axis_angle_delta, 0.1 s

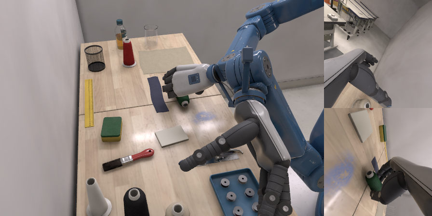R 607 284 36, 49 -50 -71, 71 70 0, 47, tips 22 30 176, 30 98 178, 6 98 178, -17 91 173, -39 125 155. L 257 768 262, 26 89 -38, 96 -19 21, 136, tips 21 15 175, 30 -148 177, 6 -149 178, -18 -150 173, -40 -147 146. Camera 204 1043 687, 41 -64 -65, -84 -54 -1

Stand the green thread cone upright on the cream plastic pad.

right position: 0.0 0.1 0.4; rotation: 0.87 0.50 0.03 0.1; gripper: 3.3; thumb: 0.1 2.4 -0.6; index: -0.1 -1.5 -0.4; middle: 0.0 -0.9 -0.2; ring: 0.0 0.0 0.0; little: 0.0 0.0 0.0
left position: 0.0 0.0 0.0; thumb: 0.0 0.0 0.0
